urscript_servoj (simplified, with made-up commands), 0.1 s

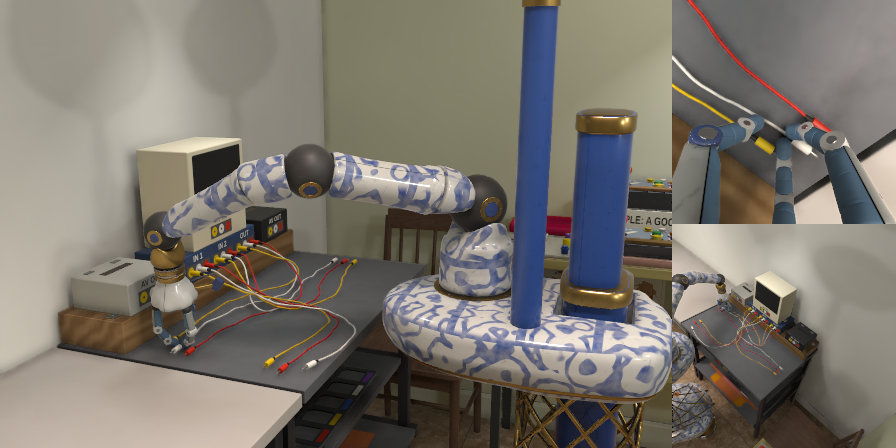R joints -42 71 -41 60 32 62 -91, 625 196 16, 3 -17 -98, -15 97 -18, 22, tips 0 -34 147, 10 5 146, -10 6 146. Torso joints 543. Base. Camera -211 1329 608, 38 -89 -25, -92 -39 -2
servoj([-0.7319, 1.2349, -0.7077, 1.0505, 0.5636, 1.0786, -1.5847])
rq_move(216)
set_thumb([0.000, -0.034, 0.147])
set_index([0.010, 0.005, 0.146])
set_middle([-0.010, 0.006, 0.146])
set_torso([0.543])
set_base([0.000, 0.000, 0.0000])

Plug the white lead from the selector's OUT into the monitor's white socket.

servoj([-0.7313, 1.2380, -0.7074, 1.0486, 0.5638, 1.0782, -1.5835])
rq_move(236)
set_thumb([0.000, -0.034, 0.146])
set_index([-0.001, 0.000, 0.140])
set_middle([0.000, -0.001, 0.140])
set_base([0.000, 0.000, 0.0001])
